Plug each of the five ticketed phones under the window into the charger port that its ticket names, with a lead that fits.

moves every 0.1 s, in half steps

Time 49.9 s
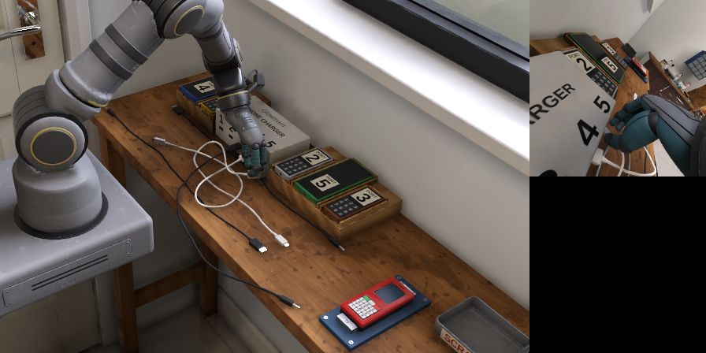C537 R501715545500600500546500411015t513526604i518553605m504554605e468616511

R504514498
R504516500
R502514500
R502514500
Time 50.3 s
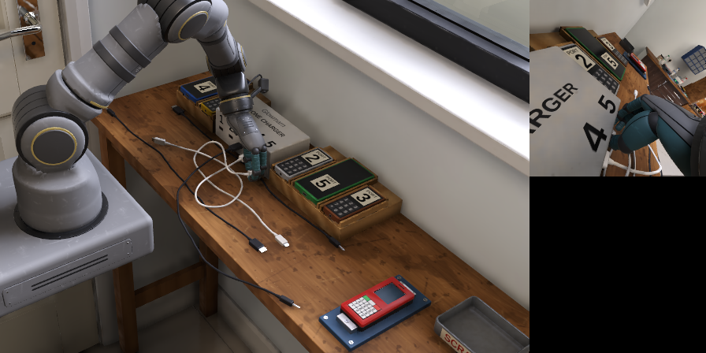C537 R502717545500600500542500409017t513524605i518554605m504555605e470618512

hold
hold
R500502500
Rt500504500i500499500m500497500
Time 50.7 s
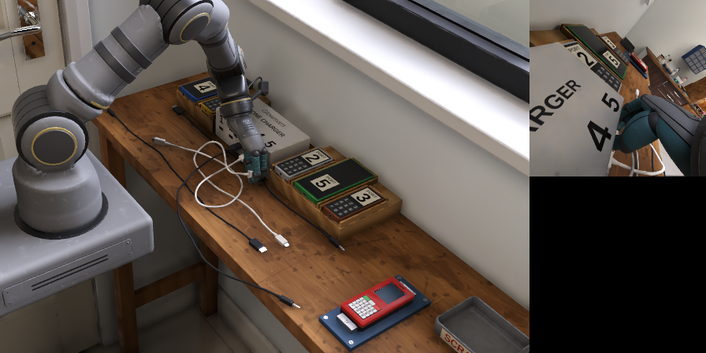C537 R502718545500600500542500409017t513524605i518554605m504555605e470619512

Rt500506500i500496500m500495500
Rm500495500
Rt500504500i500496500m500495500
Ri500496500
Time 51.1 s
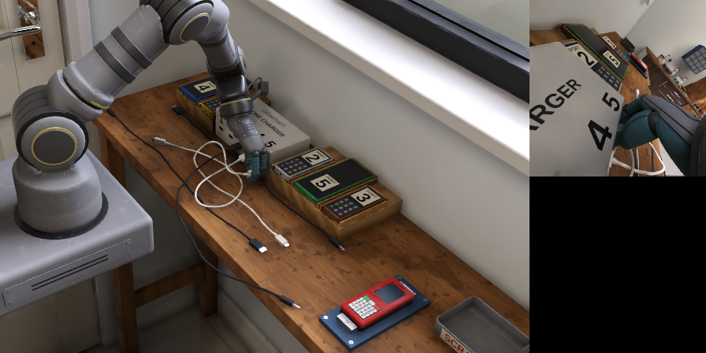C537 R502718545500600500542500409007t513530605i518550605m504549606e470619512

Rt502519492i499489496m500494497
Rt505536478i499478488m501489493
Rt506539473i499476485m501487492
Rt505534478i499477487m500488493
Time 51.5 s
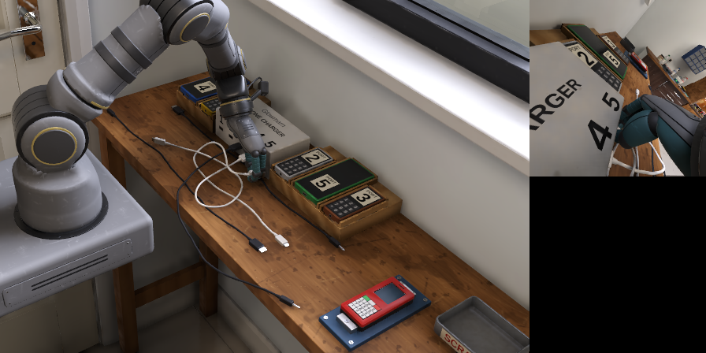C537 R502718545500600500542500409002t514535603i517549604m506549605e470619512

Rt505535475i499473484m499486492
Rm499485492
Rt505534477i498475485m501486492
Rt504531480i498476487m501487493
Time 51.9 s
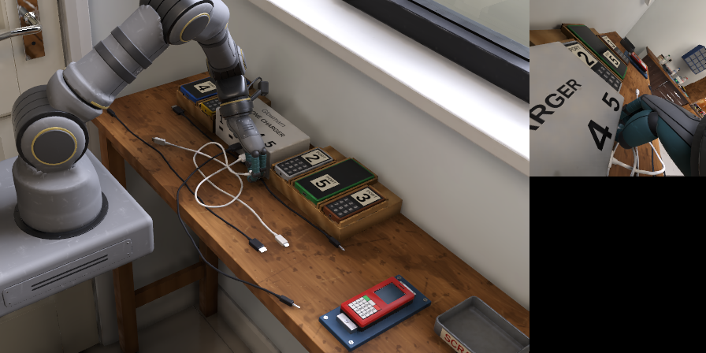C537 R502718545500600500542500409002t514535603i518549605m504549605e470619512

Rt504530481i498478488m500488493
Rt503528483i498479489m499488494
Rt503528484
Ri498480490m499488494
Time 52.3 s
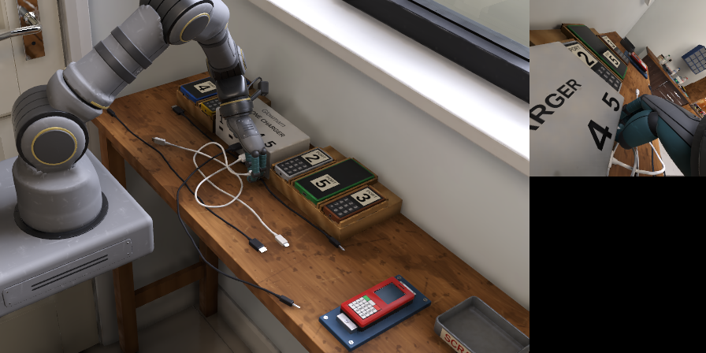C537 R502718545500600500542500409002t513534603i518549605m504549605e470619512

Rt503527485
hold
R500494498t503526486m501489495
R496484496
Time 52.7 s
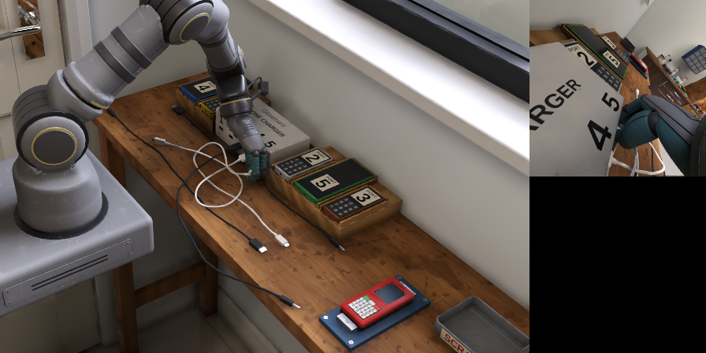C537 R502718545500600500542500409002t513534603i518549605m504549605e470619512

R493468491
R489450489500498500500
R483436492498492500500
R476430500498482500500t503527485m499488494
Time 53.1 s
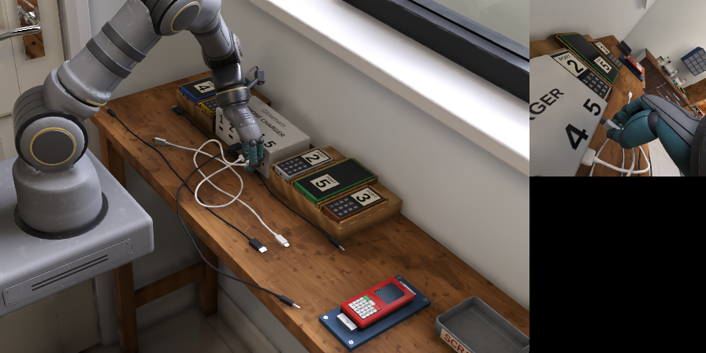C537 R499710544500600500544500410002t513534603i518549605m505549605e467614510

R467436513496470498500
R457448528494462497500
R452462541494456495500
R449476553494452495500
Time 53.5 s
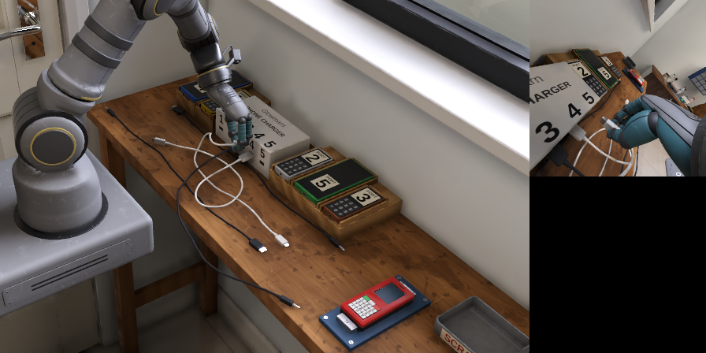C537 R493702548503600497562496422002t513534603i518549605m502548605e459608508

R446484557494450495500
R446490559494452495500t503526486i499481490m502490494
R446492561494452495500t503525486
R446494561496452496500
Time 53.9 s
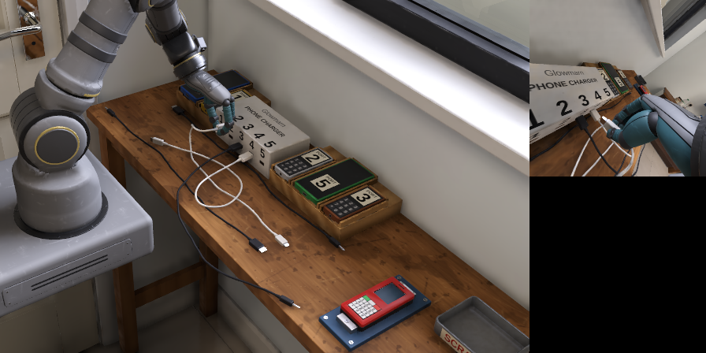C537 R485700557506600496579493439002t513534603i516549604m504548604e456607512

R444498561496450496500t503528484i500479489m500489494e492502521
R446498559497450494500t504532480i500476487m500487493
R446500561499452494500t505534478i500475486
R446502561499452494500
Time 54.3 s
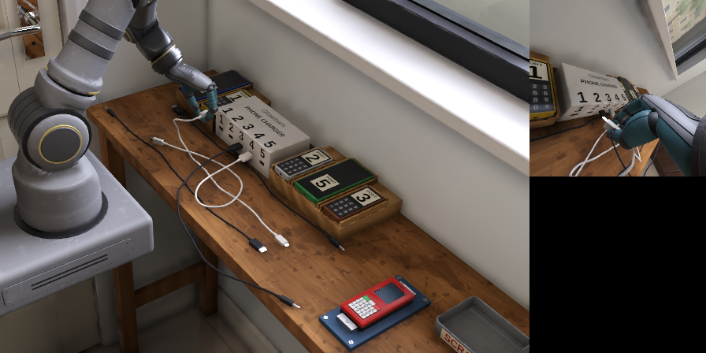C537 R475700568511599496593488466002t513534603i517549604m502548604e454607515

R446504561499452494500t505533479i499476486
R446506559499452494500t504532480i499476487
R448506559501452494500t504531481i499477487m503488494
R448508559501450494500t503530482i499478488
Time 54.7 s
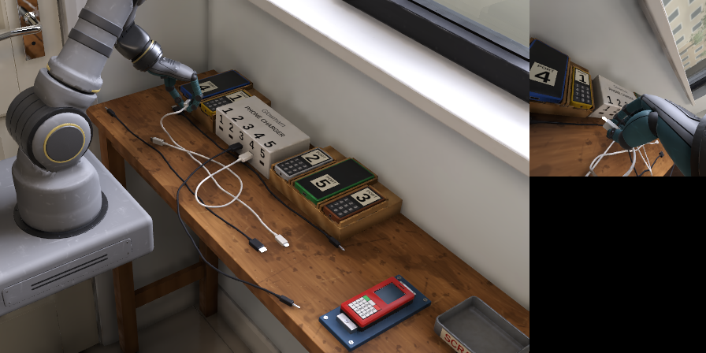C537 R467701577515599498598485489002t513534603i518549604m502548604e452608520

R448510559501450492500m502488494
R448512559501450492500t503529483
R448514559503452492500
R448516559503452494500
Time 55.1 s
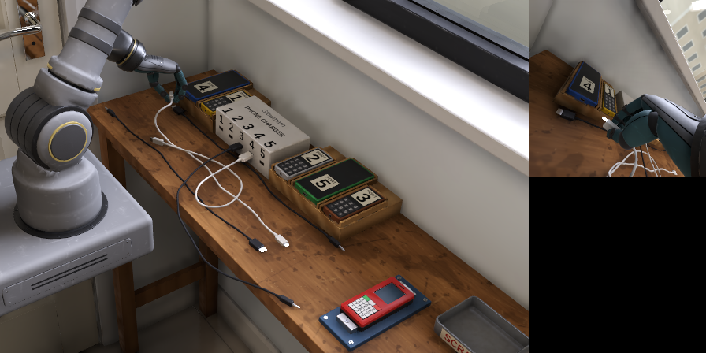C537 R458703588520598504596480520002t513534603i517549604m504549605e450610525

R448518557503452494500
R450522555503450494500
R455530552505452494500e503526528
R457540548505454494500
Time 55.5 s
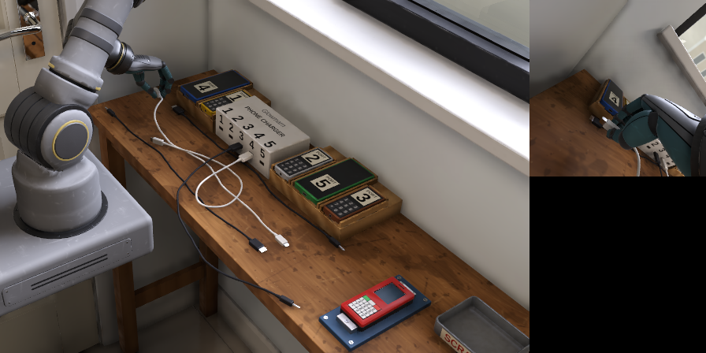C537 R450707598521597511586476545002t513534603i517549604m504549605e449613529

R464548541504464496500
R471552531502476496500
R482546520502486498500
R489536513
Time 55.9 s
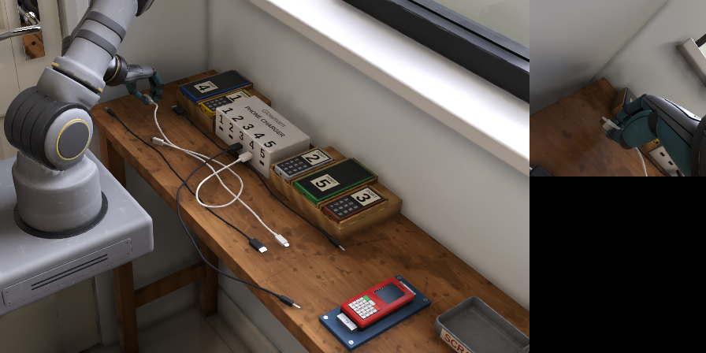C537 R445715603521597515579474556002t513534603i517549604m504549605e450620535

R495524506
hold
hold
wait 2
R502502498
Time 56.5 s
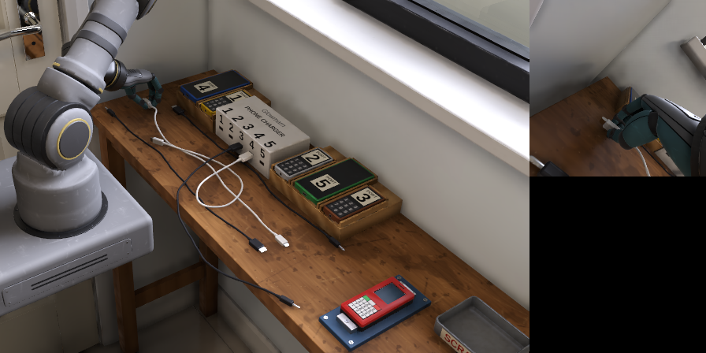C537 R444718604521597515578474556002t513534603i517549604m504549605e450622537

R502506498
R502510500
R500510500t502522489i499483492m500490495
Rt501508497i500494498m500497499
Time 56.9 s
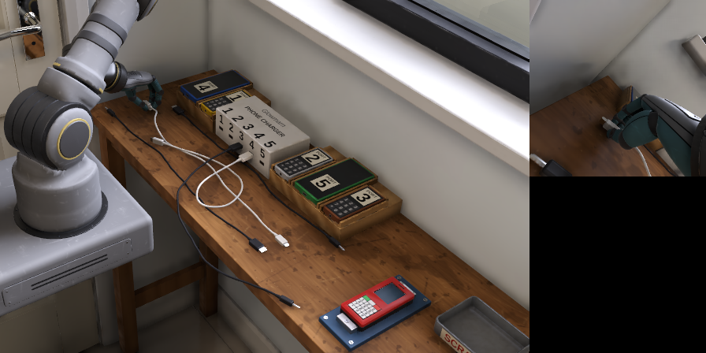C537 R445719604521597515578474556002t513534603i518549604m504549605e450623538

Rt500499500i499501500m500501500
Rt500499500i499502500m500501500
R502500498t500499500i499502500m500501500
Rt500498500i500502500m500502500
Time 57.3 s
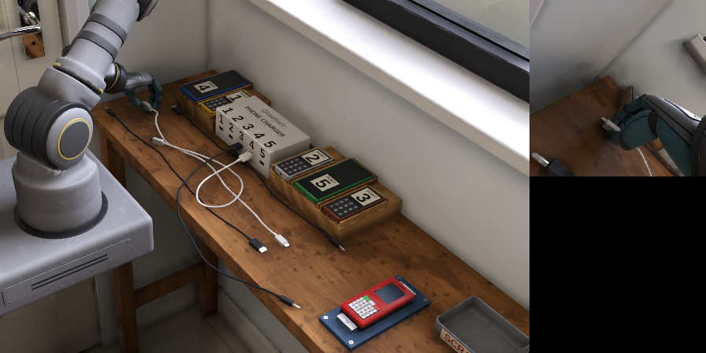C537 R444719604521597515578474556007t513532603i518551605m504551605e450623538

Rt500492500i499506500m500505499
Rt500488500i500508500m500508499
Rt499487501i500506501m499506500
Rt499487502i500502501m499502501
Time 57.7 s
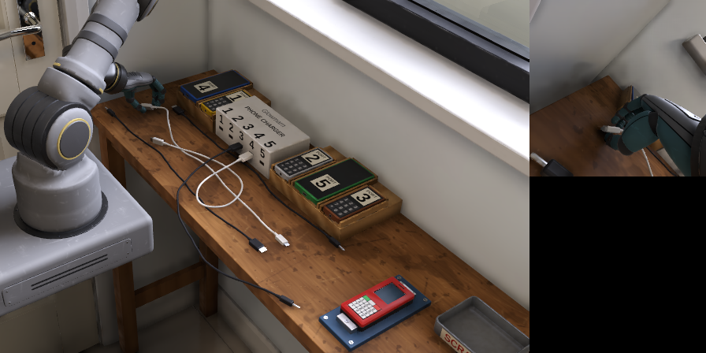C537 R445719604521596516578474556020t513526603i518558605m504558605e450623538

Rt499488502
Rt499488502i500499500
R500502498
R498502498t499489502
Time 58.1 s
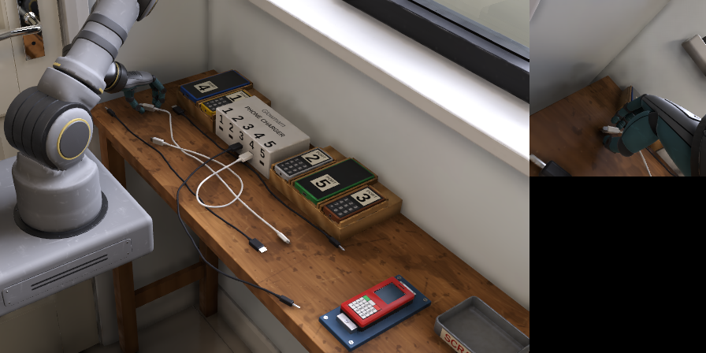C537 R445719604521597516578474556023t513522604i518558606m503558606e450623538

R496500496t499489502
R497496494496500504500
R497492494493500507500
R501486494488500515500
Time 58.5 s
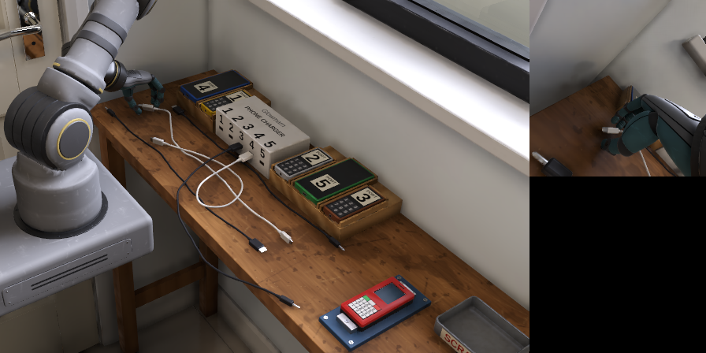C537 R444718603519597514579476557029t512516605i518558605m503558606e450622537

R503480492486500521500
R505472490484500524500t501504500
R507470487481500526500t501508499
R509470487484500523500t501508499
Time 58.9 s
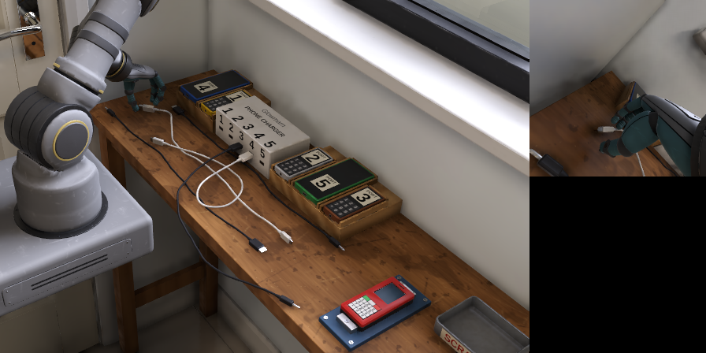C537 R444715602509599507581489558031t512514606i518558605m503558606e453618532

R509474487488500517500
R507482491
hold
hold
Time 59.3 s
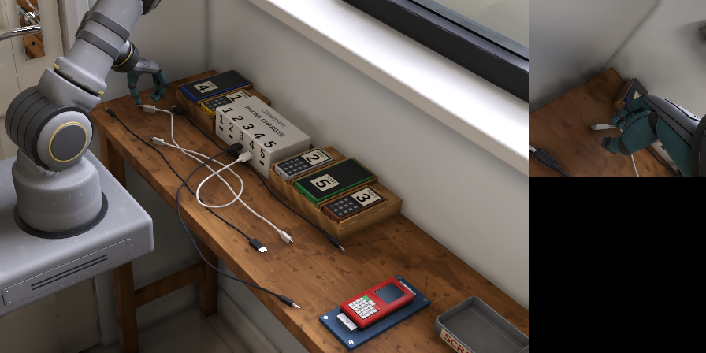C537 R445711600500600500581500558025t513520605i518558605m503558606e454615528

hold
hold
R502500500500494500500t500505500i500494500m500494500
R502500500500488500500
R504502502500476500500t500505500i500494500m500494500e513500487
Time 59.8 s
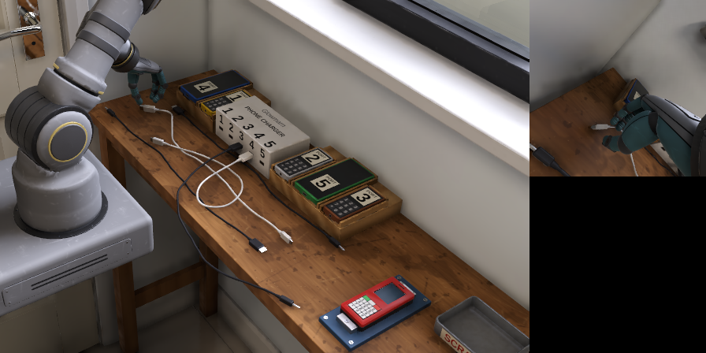C537 R445712600500600500580500560017t513523605i518554606m503554606e454615528

R504502502500466500500i500498500m500499500
R504502502500460500500t501513496i500491497m500495498
R502502502500456500500t500502500i500499500m500499500
R502502502500454502500t501510496i500493497m500495498
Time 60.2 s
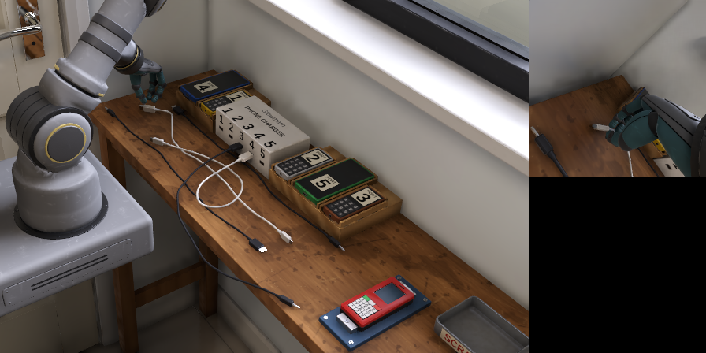C537 R445712600500600500566500575004t514532603i518547604m503549605e456615525

R502502502500454502500t502520491i499486494m501492497
R502504500500454500500t499497501i500503501m500501500
R502504500500454500500
R502504500500454500500
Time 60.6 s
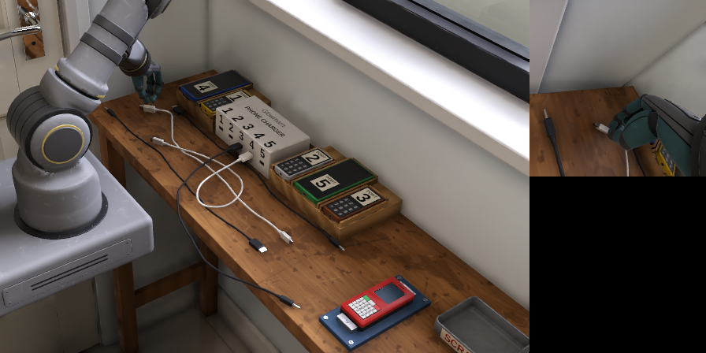C537 R445713601500600500547500588000t513535602i517546604m504547604e459614522

R502504500500454502500
R502504500500460502500
R502504500502466500500
R502504500502478500500e515506493
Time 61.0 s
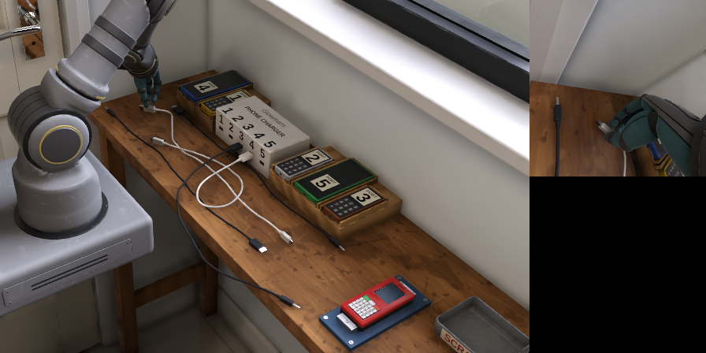C537 R445714601500600500522500598008t513529604i518550605m503550605e460614520

R502504500500488500500
R502504498500494500500
R502504500
R502504498
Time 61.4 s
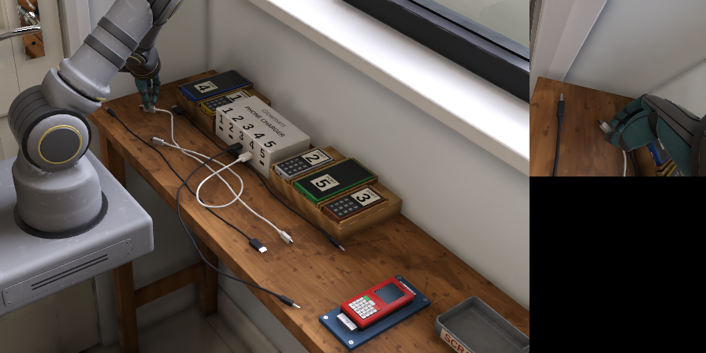C537 R445714601500600500516500599008t513529604i518550605m503550605e462615519

R500504500
R500504498
R500504500
R502504498
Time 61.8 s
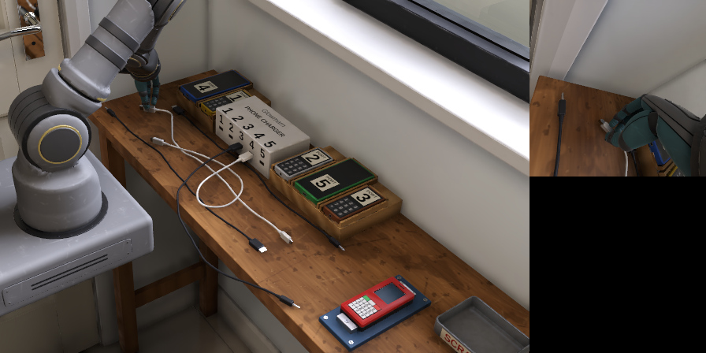C537 R445715601500600500516500599008t513529604i518550605m503550605e462615520

R502504498
R502504496
R501502494
R499502492
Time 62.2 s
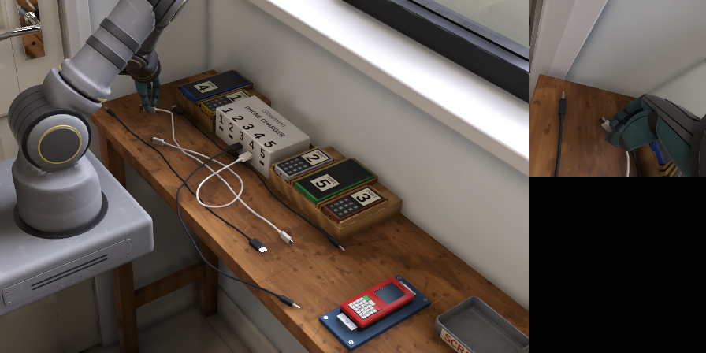C537 R445716601500600500516500599008t513529604i518550605m503550605e463616520

R499502490
R499502490
R499504490
R499504492
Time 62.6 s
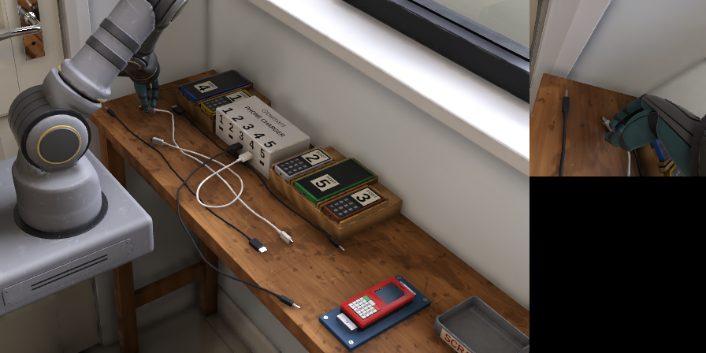C537 R445716599500600500516500599008t513529604i518549605m503550605e463615519

R501504492
R501506494i500502501m500501501
R500508496
R500510498
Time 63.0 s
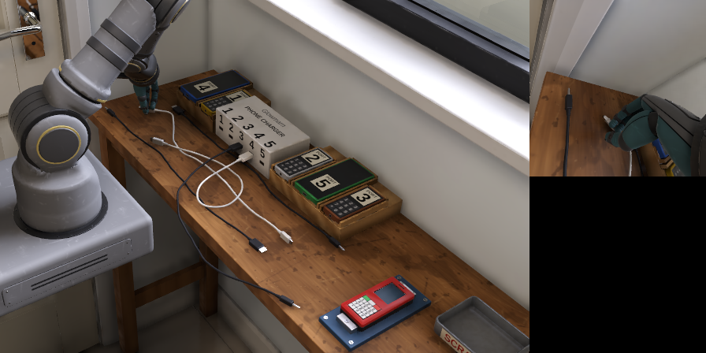C537 R445716598500600500516500599007t513529604i518549605m503549605e463616519

R502510498
R502510500i501504501
Rm500504502
hold
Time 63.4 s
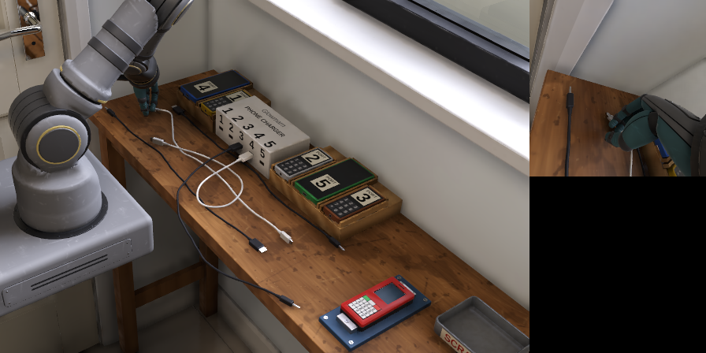C537 R445717598500600500516500599007t513529604i518549605m503548605e464616519

Rm500504502
hold
Ri500504501m500505502
hold
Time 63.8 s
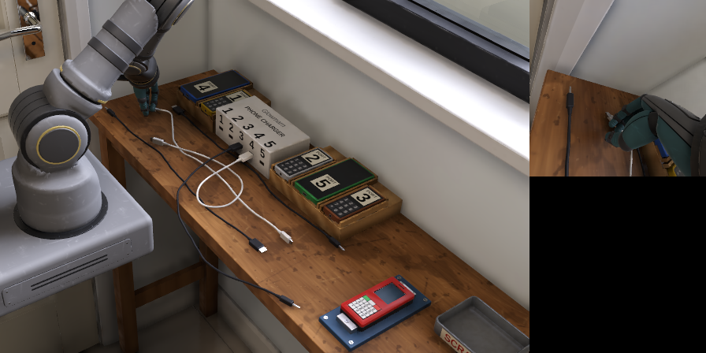C537 R445717598500600500516500599007t513529604i518550605m504549605e464616519

R500502500
R502496500m500506502
R502486502500502502500
R504474502i500501500
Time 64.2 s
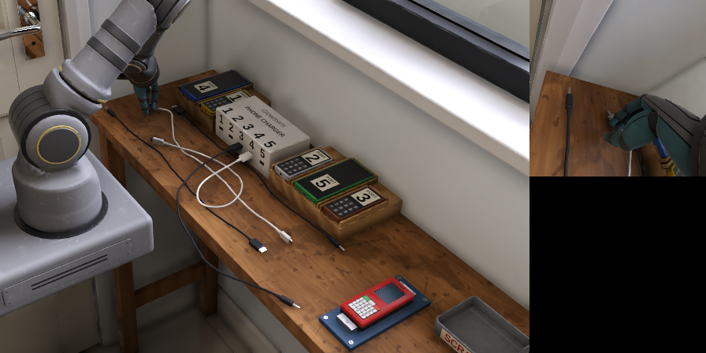C537 R445716598500600500517500599012t513529604i518553606m504554606e463616519

R507464509500504500500i500498499m500501500e477476492
R520464526500504500500m500497499e480484500
R528470539500504500500e487496509
R530480541m500497499
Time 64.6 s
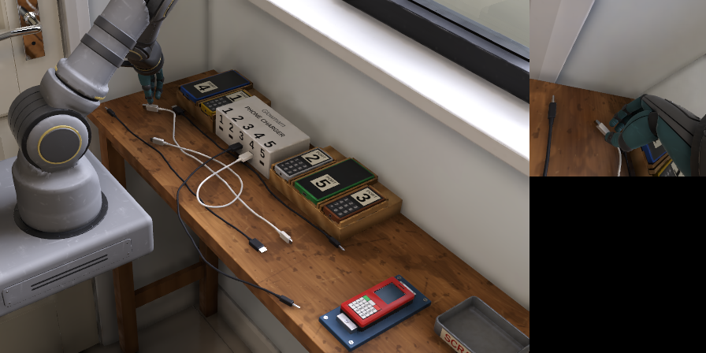C537 R448711603500600500519500598010t513529604i518551605m504552606e460613518

R523488532500502500500
R516494518
hold
hold
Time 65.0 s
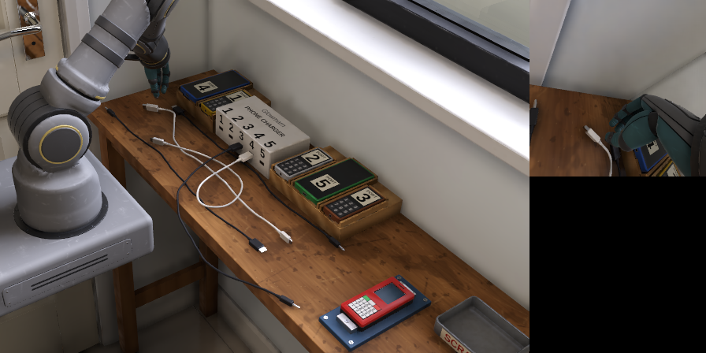C537 R450710606500600500519500598009t513529604i518551605m504551605e460614520

hold
R495508508
R489518513
R487524513
R491524509
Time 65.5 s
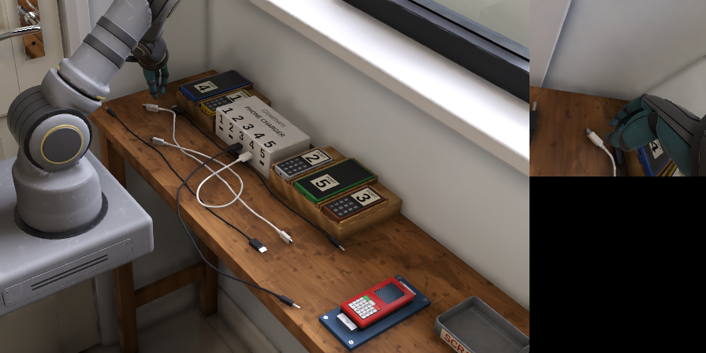C537 R449713607500600500519500598009t513529604i518551605m504551605e461616522

R496520504
R498516502
R500512500
R500508500
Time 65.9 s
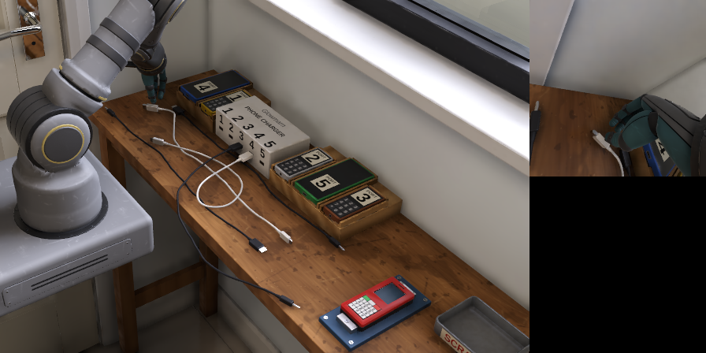C537 R448716608500600500519500598009t513529604i518551605m504551605e462618524

R502506498
Rt500498501
R501504494
R501504492
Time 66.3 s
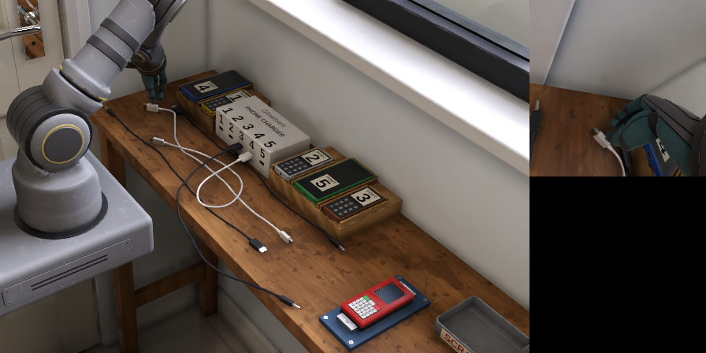C537 R448716608500600500519500598007t513531604i518551605m504551605e462618524

R499504490t500496501
R499506488
R499508488t500494502
R499510488t500492502
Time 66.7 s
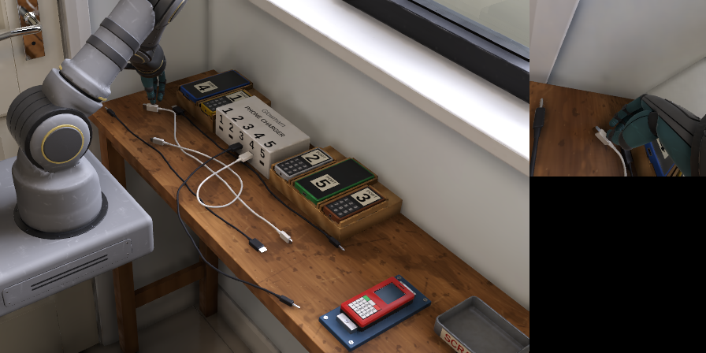C537 R448716607500600500519500598005t513533603i518551605m504551605e462618523

R499512490t500491502
R501514492t500490502
R501516494t500490502
R502514496
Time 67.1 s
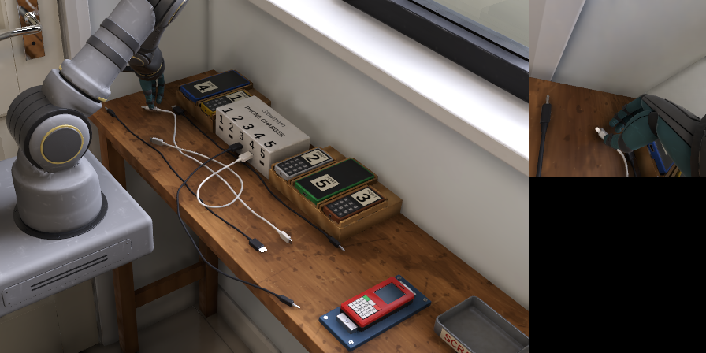C537 R447717605500600500519500598015t512523605i518551605m504551605e462618523

hold
Rt500504500
Rt500506499
hold
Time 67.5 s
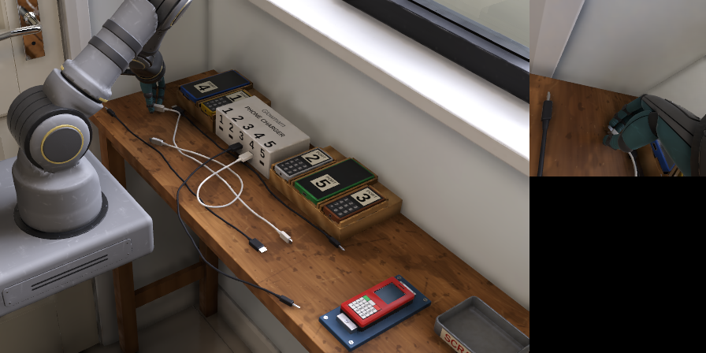C537 R448718605500600500519500598013t513525605i518551605m504551605e463619523

hold
R500492498500502500500
R500486498
R502474498500506500500
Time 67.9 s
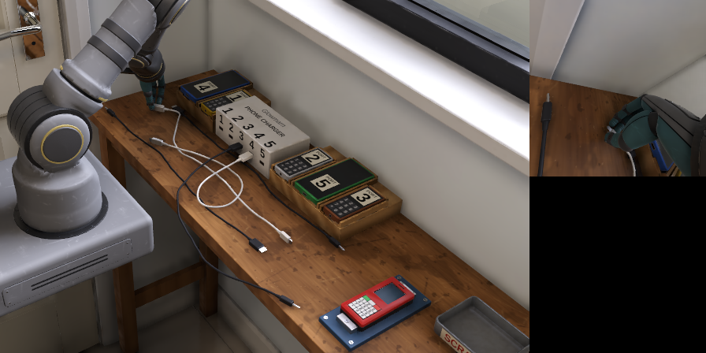C537 R447717605500600500520500598010t513528604i518551605m504551605e462618523

R508466497500508500500t500502500i500498500m500497500
R521464494500512500500t500505500i500496500m500495500
R533468491500512500500i500496500m500495500
R537478490500510500500t500505500i500495500m500495500
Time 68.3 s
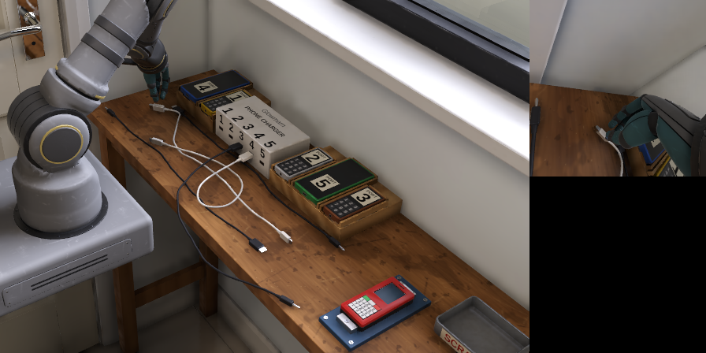C537 R451712604500600500526500597002t513532605i518547605m504546605e460614520

R533486491t500505500i500495500m500495500
R523494494500504500500t500505500i500495500
Rt501513495i499491496m500495497
R504498498t504531483i497479489m501489494
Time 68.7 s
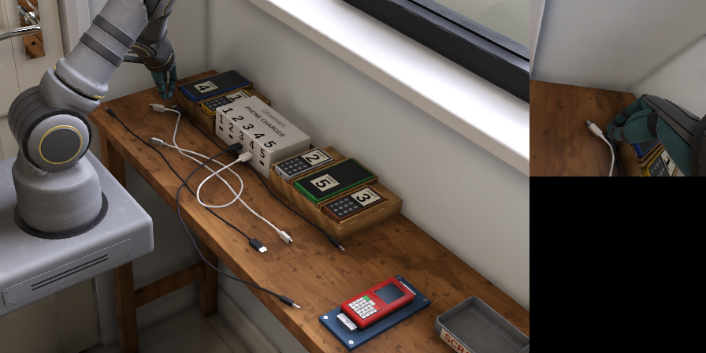C537 R454711603500600500528500596000t512537604i518543605m503541605e460613519

Rt505534479i497477487m501488493
Rt505527484i497481490m501491495
Rt503516491i499489494m501495497
Rt502508496i500494498m500497499
